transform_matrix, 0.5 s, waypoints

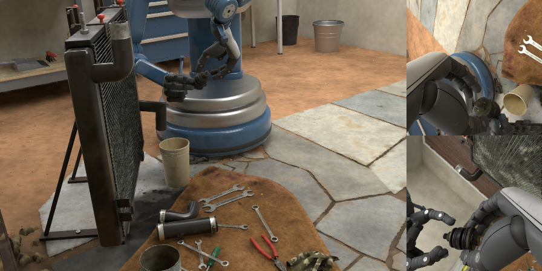R 610 88 485, 48 87 8, 84 -49 24, 43, tips 21 34 177, 33 99 177, 8 98 178, -14 61 79, -31 59 72. L 624 142 539, -15 -67 -73, 66 -61 43, 51, tips 22 -30 177, 34 -102 178, 9 -102 178, -14 -57 94, -30 -56 84. Camera 2071 503 942, -88 -24 -40, -24 97 -6
right matrix: -0.251 0.839 0.484 0.610 0.052 -0.487 0.872 0.088 0.967 0.244 0.079 0.485; gripper: 0.043; thumb: 0.021 0.034 0.177; index: 0.033 0.099 0.177; middle: 0.008 0.098 0.178; ring: -0.014 0.061 0.079; little: -0.031 0.059 0.072
left matrix: 0.735 0.662 -0.147 0.624 0.418 -0.612 -0.671 0.142 -0.535 0.432 -0.727 0.539; gripper: 0.051; thumb: 0.022 -0.030 0.177; index: 0.034 -0.102 0.178; middle: 0.009 -0.102 0.178; ring: -0.014 -0.057 0.094; little: -0.030 -0.056 0.084

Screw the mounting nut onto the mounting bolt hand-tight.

right matrix: -0.252 0.839 0.483 0.609 0.049 -0.487 0.872 0.088 0.967 0.243 0.081 0.486; gripper: 0.028; thumb: 0.026 0.074 0.163; index: 0.030 0.076 0.170; middle: 0.009 0.081 0.172; little: -0.030 0.059 0.073
left matrix: 0.663 0.732 -0.159 0.624 0.464 -0.569 -0.679 0.139 -0.588 0.376 -0.716 0.536; gripper: 0.049; thumb: 0.022 -0.032 0.177; index: 0.034 -0.100 0.178; middle: 0.009 -0.101 0.178; little: -0.030 -0.055 0.084
